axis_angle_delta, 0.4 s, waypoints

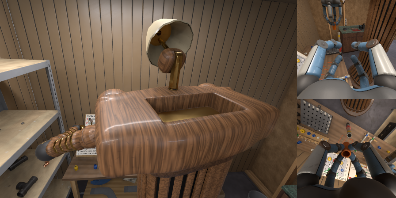R 434 -86 452, 1 0 -100, 54 84 0, 24, tips 0 -23 177, 21 0 178, 0 21 178, -23 0 178. L 515 257 399, -51 -86 -3, -62 34 70, 51, tips 0 35 179, 35 0 179, 0 -35 179, -35 0 178. Base. Camera -453 298 1127, 86 -33 -39, -33 -94 5

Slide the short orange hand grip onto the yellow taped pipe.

right position: -1.6 0.8 -1.2; rotation: 0.13 0.20 0.97 2.1; gripper: 0.9; thumb: 0.0 1.7 -0.9; index: -2.7 0.1 -1.6; middle: -0.1 -2.4 -1.4; ring: 2.6 -0.2 -1.5
left position: 0.0 0.0 0.0; rotation: 0.93 0.19 0.31 0.1; gripper: 5.1; thumb: 0.0 0.0 0.0; index: 0.0 0.0 0.0; middle: 0.0 -0.1 0.0; ring: 0.0 0.0 0.0
base: 0.0 0.0 0.0
